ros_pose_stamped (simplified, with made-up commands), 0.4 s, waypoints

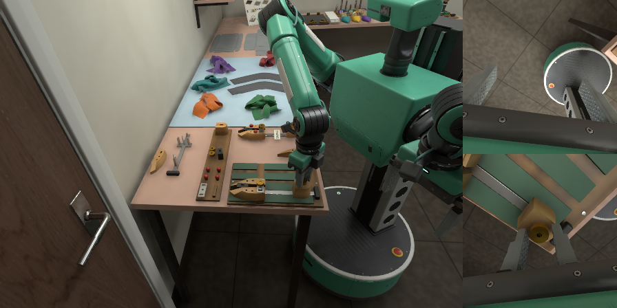R 440 115 897, 0 0 -100, -93 -36 1, 32. L 399 400 1058, 0 0 -100, 0 -100 0, 110. Base. Camera 828 599 1492, -25 -74 -63, -93 37 -7
right_pose: {position: {x: 0.4403, y: 0.1151, z: 0.8970}, orientation: {x: 0.824, y: -0.566, z: -0.001, w: 0.002}}
right_gripper: {position: 0.0321}
left_pose: {position: {x: 0.3988, y: 0.3995, z: 1.0579}, orientation: {x: -1.000, y: 0.000, z: 0.002, w: 0.000}}
left_gripper: {position: 0.1100}
base: {forward: 0.0000, left: 0.0000, turn_left: 0.000}

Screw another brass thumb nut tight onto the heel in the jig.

right_pose: {position: {x: 0.4409, y: 0.1149, z: 0.9031}, orientation: {x: 0.897, y: -0.442, z: -0.001, w: 0.004}}
left_pose: {position: {x: 0.3985, y: 0.3995, z: 1.0580}, orientation: {x: -1.000, y: 0.000, z: 0.001, w: 0.001}}
base: {forward: 0.0005, left: -0.0002, turn_left: 0.000}
